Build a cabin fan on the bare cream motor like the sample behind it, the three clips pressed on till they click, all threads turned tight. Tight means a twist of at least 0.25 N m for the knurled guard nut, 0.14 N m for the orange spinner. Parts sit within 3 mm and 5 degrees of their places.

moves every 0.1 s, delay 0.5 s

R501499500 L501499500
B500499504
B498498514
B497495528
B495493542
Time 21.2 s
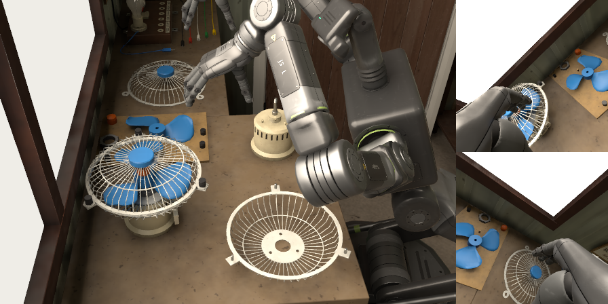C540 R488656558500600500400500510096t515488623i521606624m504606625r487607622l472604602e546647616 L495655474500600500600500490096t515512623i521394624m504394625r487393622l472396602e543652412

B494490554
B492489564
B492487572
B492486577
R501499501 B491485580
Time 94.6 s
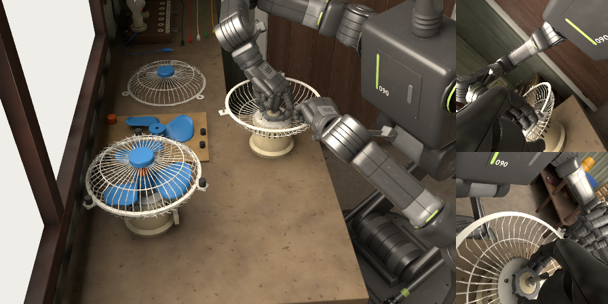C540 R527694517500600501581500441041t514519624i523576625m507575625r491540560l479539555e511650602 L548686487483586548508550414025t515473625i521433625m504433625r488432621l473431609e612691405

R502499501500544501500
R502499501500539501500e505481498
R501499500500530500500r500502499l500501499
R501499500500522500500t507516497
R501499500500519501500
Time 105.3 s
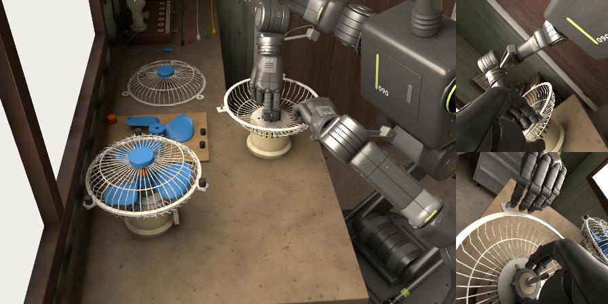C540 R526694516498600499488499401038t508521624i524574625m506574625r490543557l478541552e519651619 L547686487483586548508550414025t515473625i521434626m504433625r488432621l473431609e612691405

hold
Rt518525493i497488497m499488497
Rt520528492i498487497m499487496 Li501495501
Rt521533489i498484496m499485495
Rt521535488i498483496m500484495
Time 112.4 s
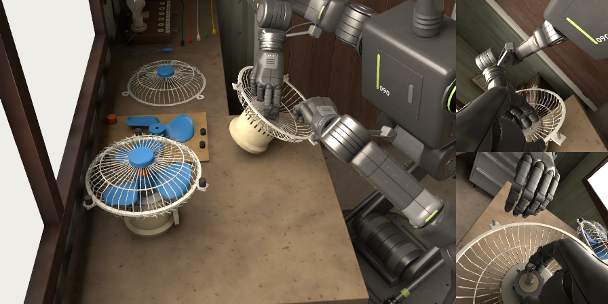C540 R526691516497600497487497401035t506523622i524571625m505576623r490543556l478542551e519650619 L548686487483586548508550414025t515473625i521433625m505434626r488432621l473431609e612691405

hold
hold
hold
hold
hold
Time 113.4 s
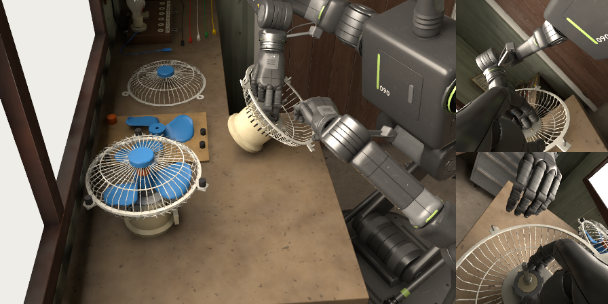C540 R527691516497600498488497401035t508523623i523571625m505575623r490543556l478542551e519650618 L548686487483586548508550414025t515473625i521433625m505434626r488432621l473431609e612691405

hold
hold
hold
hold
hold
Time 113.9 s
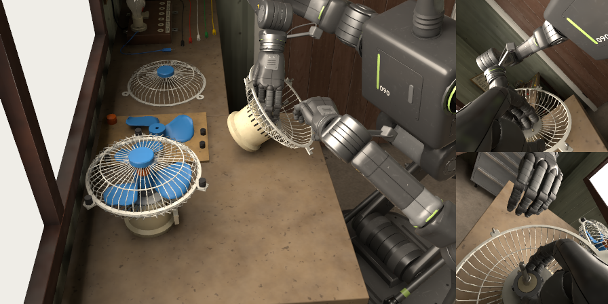C540 R527692516497600498488497401035t509523623i523571625m506575623r490543556l478542551e519650618 L548686487483586548508550414025t515473625i521433625m505434626r488432621l473431609e612691405

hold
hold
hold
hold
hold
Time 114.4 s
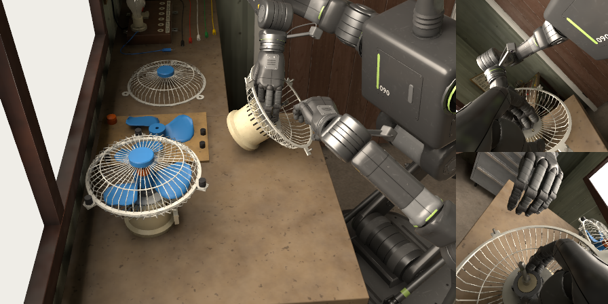C540 R527692516497600498487498401035t510523623i523570625m505575623r490543556l478542551e519650619 L548686487483586548508550414025t515473625i521433625m505434626r488432621l473431609e612691405

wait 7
Rt506531491m501483497
hold
hold
hold
Ri499488497
Rt505530491m500484497
hold
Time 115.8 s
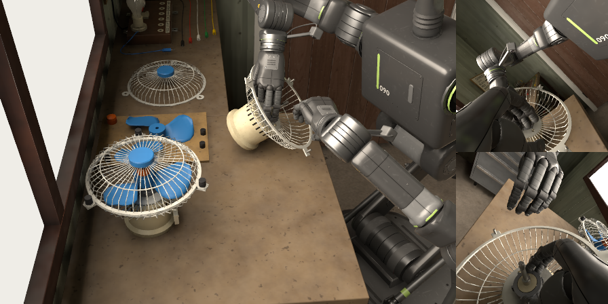C540 R527692516496600499487498401035t510522623i523570625m505575623r490543556l478542551e519650618 L548686487483586548508550414025t515473625i521433625m505434626r488432621l473431609e612691405

Rt505529491i499490497m500485497
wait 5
Rt505530491i499489497
hold
Rt508531491i499489497m500484496
Rt508528492i499496499m500484497
Rt507526493i499497499m500485497
Rt507524494i499498500m500486498
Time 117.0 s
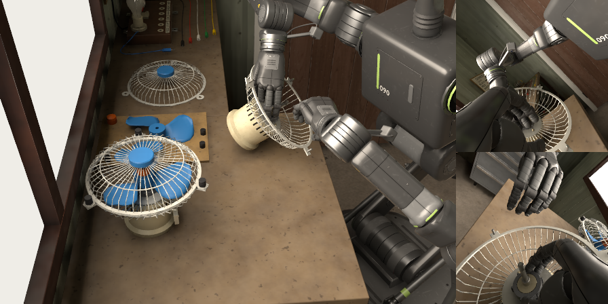C540 R527692516496600499487498401035t510522623i523570625m506574624r490543556l478542551e519650618 L548686487483586548508550414025t515473625i521433625m505434626r488432621l473431609e612691405

Rt507523495i500499500
Rt507522495m501487498
Rt506521495
Rt506520496i500499500m501488498
hold
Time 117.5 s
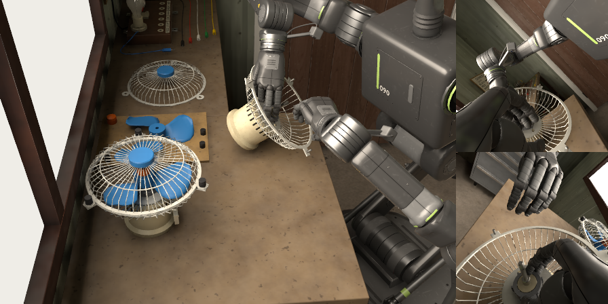C540 R527692516496600498487498401032t510522623i523563623m505575624r490543556l478542551e519650618 L548686487483586548508550414025t515473625i521433625m505434626r488432621l473431609e612691405

Rt506522494m500487497
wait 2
Rt506526493i499496499m501484497
Rt506527492i499495498m501483496
hold
Ri499496498m500484496
Rt506526493m500484497
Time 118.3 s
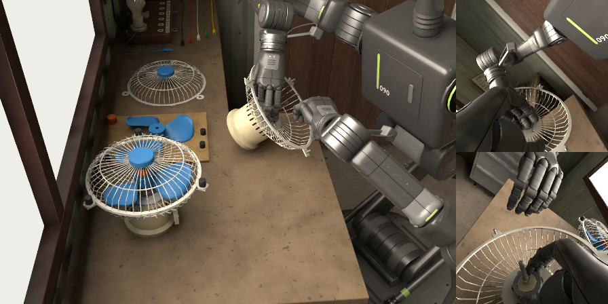C540 R527692516496600499487498401032t511523623i523564624m505575624r490543556l478542551e519650618 L548686487483586548508550414025t515473625i521433625m505434626r488432621l473431609e612691405

hold
hold
Rt506525493i500496499m501485497
hold
Rt506524494i500497499
hold
Rt506523494
hold
hold
Rt506525493i499496499
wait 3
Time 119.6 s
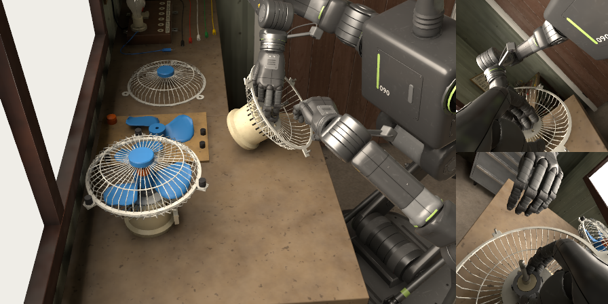C540 R527692516496600499487498401032t512523623i523564623m505575624r490543556l478542551e519650618 L548686487483586548508550414025t515473625i521433625m505434626r488432621l473431609e612691405

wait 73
R499504501500500496500
R497499502500500495500
R492497503499499492500
R489497503498499489500
R485498504497500486500t504522494
R483499504497500484500
R479500505497500482500t503520495i500496499
R478501505497499481500i500497499m500485496
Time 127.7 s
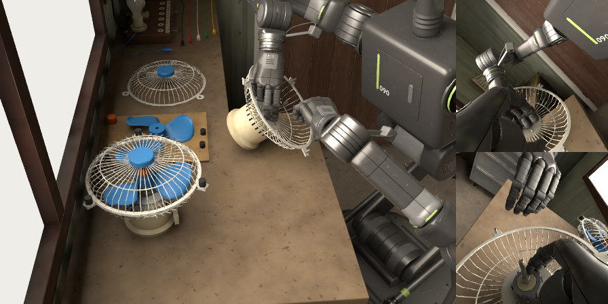C540 R526691517498600498486498401032t512524623i523565624m506576625r490543556l478542551e519650619 L548686487484586548508550414025t515473625i521433625m505434626r488432621l473431609e612691405

R477503505496499480500t503519495
R479504504496500481500m500486496
R480506504496500482500t503519495i499498499
R482506504497499483500
R484507503497499484500
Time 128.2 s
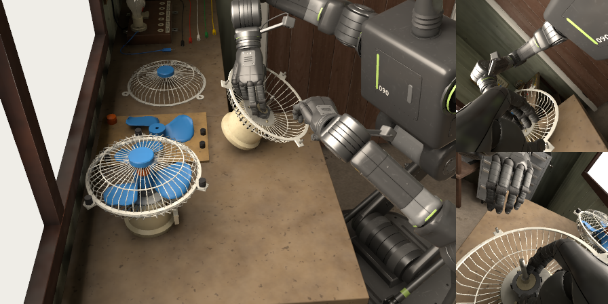C540 R518690518521598494486496401032t513524623i523565624m506576625r490543556l478542551e520655622 L548686487483586548508550414025t515473625i521433625m505434626r488432621l473431609e612691405

R487507502497499486500e494506491
R491506501497499488500t504522494i500496500m500484496
R495504500498499491500t504523493m500484495
R498503499499499494500
R500501498499499496500t504522494i500498499m500485496
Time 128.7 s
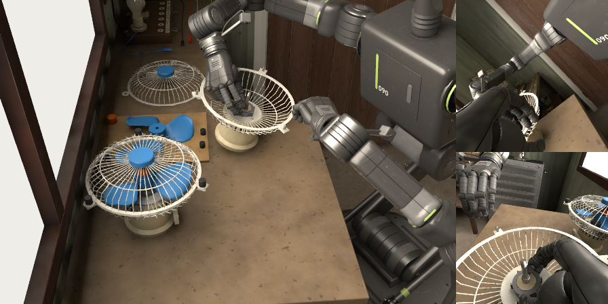C540 R507692521550586487485494401032t512524623i523565623m506576625r490543556l478542551e518661621 L548686487484586548508550414025t515473625i521433625m505434626r488432621l473431609e612691405

R501500497t504521495i500500499m500488497
R501500497500500499500t504519496i500501500
Rt503518496i500502501m500490498
R502500497t503518496
Rt503518496m500491498
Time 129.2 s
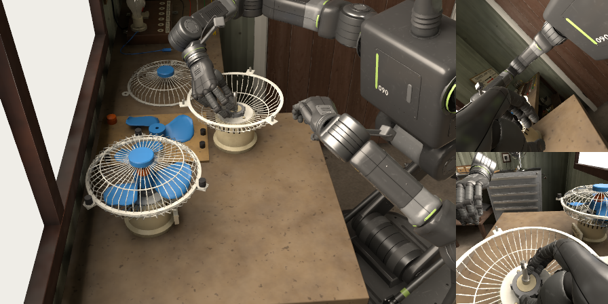C540 R501694523565575484484493402032t512522624i523564624m505574625r490543556l478542551e516664618 L548686488484586548508550414025t515473625i521433625m505434626r488432621l473431609e612691405

R501499499
hold
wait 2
R501499500
hold
hold
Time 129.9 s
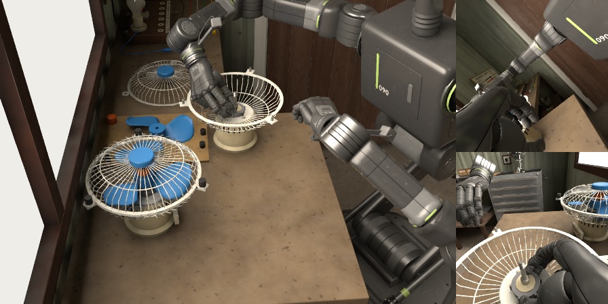C540 R501694523566573484484493402033t513521624i523565624m506574625r490543556l478542551e516664617 L548686487484586548508550414025t515473625i521433625m505434626r488432621l473431609e612691405

Rt502520496i500496499m500487497
R501499500
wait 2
Rm499485496
Rt501515497i499498500m499488497
Rt500506499i500499500m500495499
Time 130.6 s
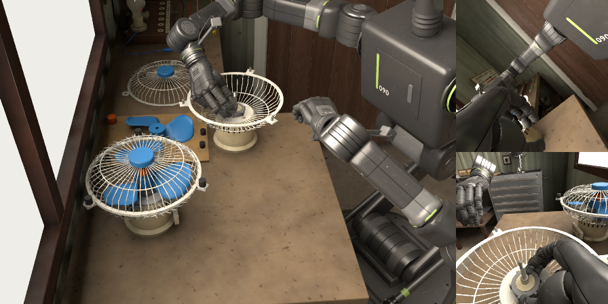C540 R501694523566573484484493402032t513522624i523564624m506575625r490543556l478542551e516664618 L548686487484586548508550414025t515473625i521433625m505434626r488432621l473431609e612691405

Rt500499500i500501500m501500500
Rt500499500i500502500m500501500
Rt500499500i500503500m500502500
Rt500498500i500503500m500502500
Rt500495500i500507501m500505500r500500501l500500501
Rt501488499i500514501m500511499r500499502l501498503
Rt502486499i500515501r500498506l501497504
Rm500505499r500499504l500499503
Rt501497500i500505500m500499500l500500502
Rt500502500m500497500r500498503l500500502
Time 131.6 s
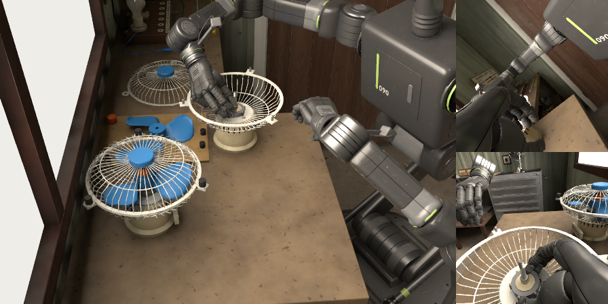C540 R501694523566573484484493402038t513520625i523567624m507578626r490543556l478542551e516664618 L548686487484586548508550414025t515473625i521433625m505434626r488432621l473431609e612691405

Rt500503501i500501500r500498504
hold
Rr500500502l501500502
hold
Rr500501501
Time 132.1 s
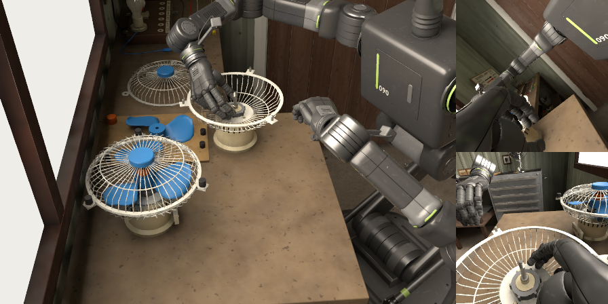C540 R501694523566573484484493402063t515507624i523583625m507586625r490541561l478540555e516664618 L548686487484586548508550414025t515473625i521433625m505434626r488432621l473431609e612691405

Rl500500501
hold
Rl500499501
hold
hold
R502498499
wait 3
R502493497501500503500t500504500i500495500m500495500 L504496496
R504487496501500506500t500510500i500489500m500489500 L507492493
R505484496502500510500t500511500i500488500m500488500 L509489490
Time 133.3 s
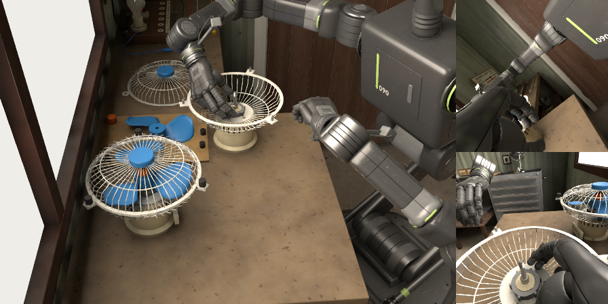C540 R501694523566573484484493402060t515509625i523584625m507585625r490540566l479539559e516664618 L548686487484586548508550414025t515473625i521433625m505434626r488432621l473431609e612691405

R506486498503500514500t500511500i500488500m500488500 L509489490
R505489498504500517500t500510500i500495500m500495500 L508490490
R505491498505500519500t500503500i500495500m500495500 L507491491
R505495498505500519500t500504500m500497500
R506496499504500519500t501507498i500495499m500496499 L503497498
R506498499504499519500t500503500i500499500m500498500 L501499500
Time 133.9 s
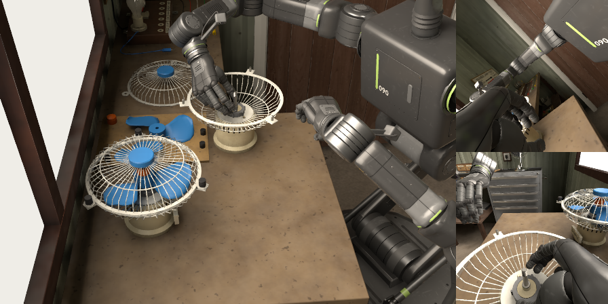C540 R502691522561578485484494401043t515517625i523574625m507575625r490540566l479539559e516662618 L550683485483586548508550414025t515473625i521433625m505434626r488432621l473431609e614690404

R506498499504499519500
R506498498504499518500e503489503
R506498499504500517500t500499500
R505498499503500514500
R504499499502499510500
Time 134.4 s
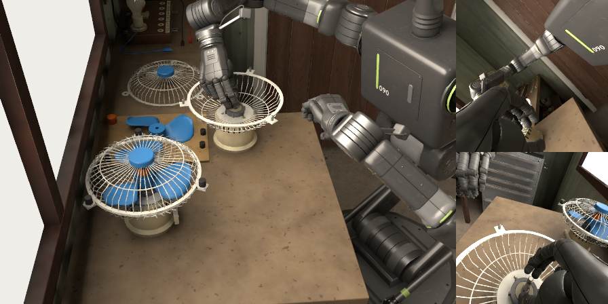C540 R503688521534594492486497401025t515527625i523566625m507567625r490540566l479539559e518657620 L552680482483586548508550414025t515473625i521433625m505434626r488432621l473431609e616688403

R502500500501499506500
hold
hold
R501498500
hold
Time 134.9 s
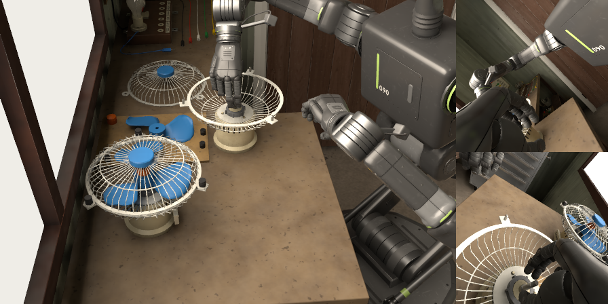C540 R504688521505600499487499401024t515527625i523566625m507566625r490540566l479539559e519653620 L552680482484586548508550414025t515473625i521433625m505434626r488432621l473431609e616688403

R500500501
R499503504
R499506505500501499500
R500507503
R501507501
R501505500
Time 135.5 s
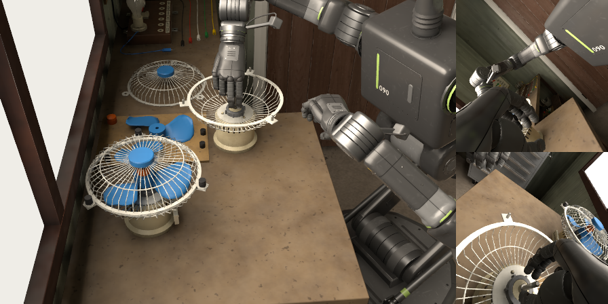C540 R504688521499600500488500401024t515527624i523566625m507566625r490540566l479539559e520652621 L552680482484586548508550414025t515473625i521433625m505434626r488432621l473431609e616688403

R501503500
hold
hold
hold
Rt500505500i500495500m500495500
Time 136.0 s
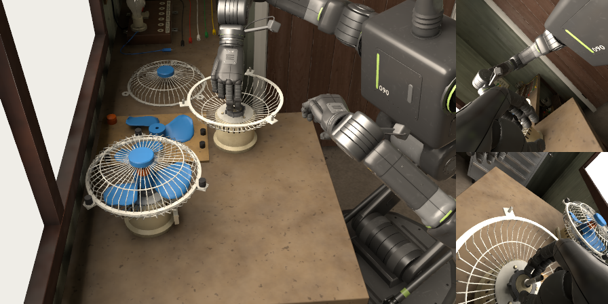C540 R503691522500600500488500401024t515527624i523566625m507566625r490540566l479539559e520654622 L552680482484586548508550414025t515473625i521433625m505434626r488432621l473431609e616688403

hold
Rt500505500i500495500m500495500
Rt500505500i500495500m500500499
Rt500504500i500495500m500501500
Rt500505500i500494500
Rt500507498i499495498m500496499
Rr500500499l500500499
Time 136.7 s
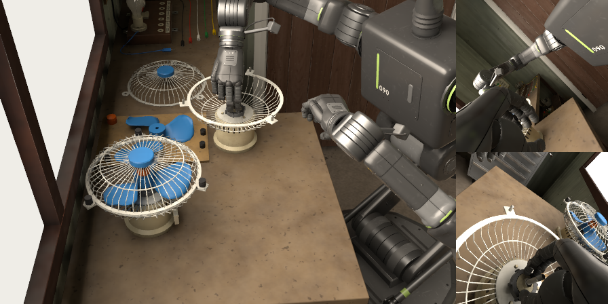C540 R503692522500600500487500401018t515530624i523562626m507564626r490540566l479539559e520654622 L552680482484586548508550414025t515473625i521433625m505434626r488432621l473431609e616688403

R501499501t501507497r500500498
R501497501t501509497i499492498m499496499l500501498
R501495500500499501500t501510497m499496499r500501498
R501492500t501511497
R501490500t501512496m500496499r500500498l501500499
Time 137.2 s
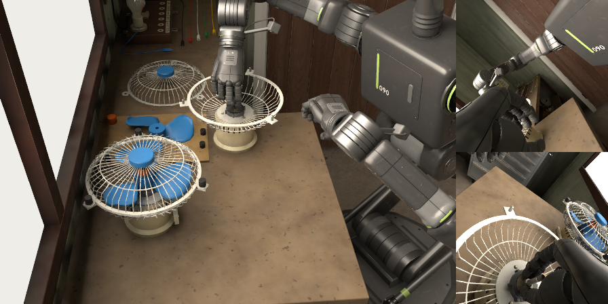C540 R503692522500600500487500401012t515535625i524559627m507563625r490540566l479539559e520654622 L552680482484586548508550414025t515473625i521433625m505434626r488432621l473431609e616688403

R501490499t501512496i498494498
R501494499r500500499
Rt501509497i499495498m500498499
Rt502511496m500498499l500500499
Rt502512496i499494498m500497499
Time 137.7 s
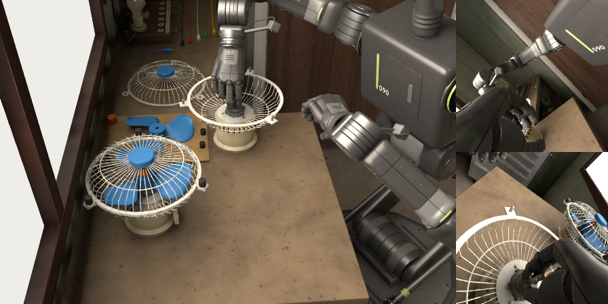C540 R504691522500600500488500401005t515537624i524557626m506558624r490541563l478540557e520654622 L552680482484586548508550414025t515473625i521433625m505434626r488432621l473431609e616688403

Rt502514495m500497499r500500499
Rt502515495i499494498m500496499
R501501499t502516494i498493497m500495498
R501504498t502517493i498492497
R501507498t502518492i498492497m500494497
R500509498t503519492i498492497
Rt503520491i498493497m499494497r500501499l500501499
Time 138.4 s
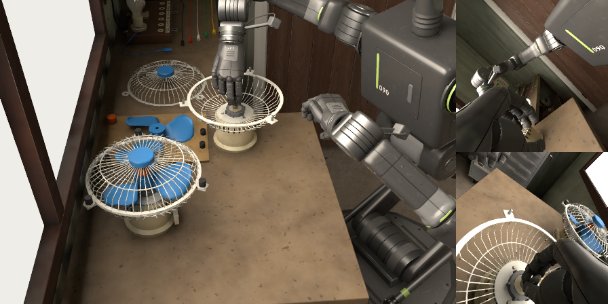C540 R504689523500600500488500401000t515541623i523553625m506555623r490541562l479540556e520654622 L552680482484586548508550414025t515473625i521433625m505434626r488432621l473431609e616688403

Rt503521491i498493497m499494497
Rt503522490m499493497
Rt504523489i498492496
hold
R500500499500500500500t504525488i498492496m500495497r500500499
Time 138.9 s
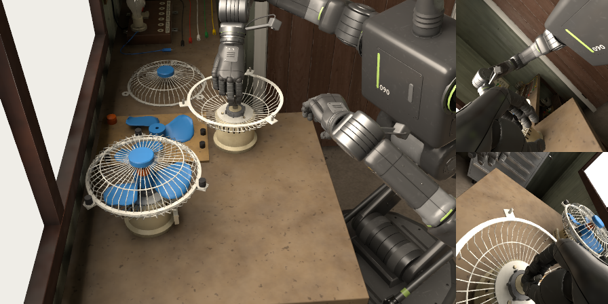C540 R504690523499600499488499401000t515542623i523549623m506553623r490541561l479540556e520654622 L552680482483586548508550414025t515473625i521433625m505434626r488432621l473431609e616688403

hold
Rt505525488i499491496m500495497l500500499
Rt505525487m500494497
Rt505526486i498490495
Rt505526486m500493497r499500499
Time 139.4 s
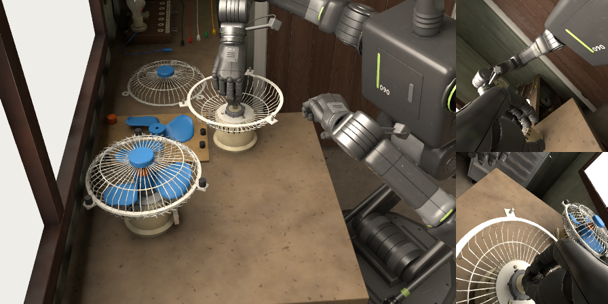C540 R504690523499600499488499401000t514543622i522547623m505549621r490541561l478541555e520654622 L552680482483586548508550414025t515473625i521433625m505434626r488432621l473431609e616688403

R501499499t505527485i495490495m501492496
Rt505526484
Rt504526483i496488494m500492495r500501499l501500499
Ri498485493m497491495
Rt504527482
